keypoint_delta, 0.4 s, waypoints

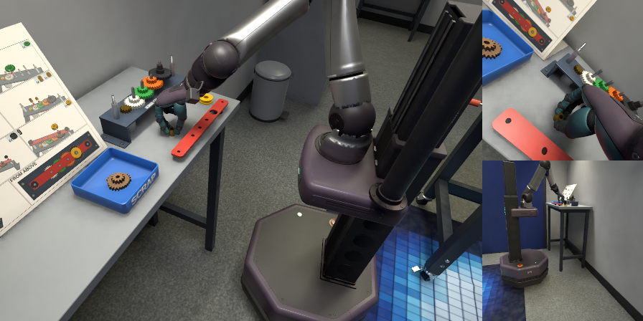R -125 517 657, 0 100 0, -97 0 23, 7, tips 15 35 125, 24 58 126, 6 56 126, -10 40 66, -22 39 59. Base. Camera 1357, 7 68 73, 99 -10 0

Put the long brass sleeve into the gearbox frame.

R500487500492501502506501499t501512495i499496498m500496497r500500497l501500497 B500500500
